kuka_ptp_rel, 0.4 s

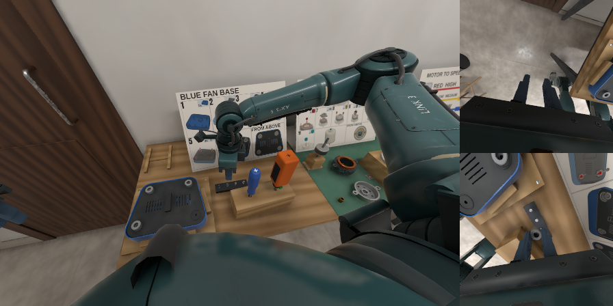R joints 101 37 -110 116 -88 74 10, 391 -124 96, 0 0 -100, 92 -40 0, 20. L joints 117 78 -119 108 94 -86 -158, 398 403 144, 0 1 -100, -12 -99 -1, 27. Torso joints 350. Base. Head -19 46. Camera 106 -27 500, 66 -23 -72, -33 -94 0

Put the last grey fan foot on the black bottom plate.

R: PTP_REL {A1 -0.85, A2 -13.03, A3 3.85, A4 2.09, A5 0.58, A6 0.96, A7 3.41}
R: GRIP(12.2)
L: PTP_REL {A1 -0.03, A2 0.02, A3 -0.02, A4 -0.04, A5 -0.01, A6 0.05, A7 -0.05}
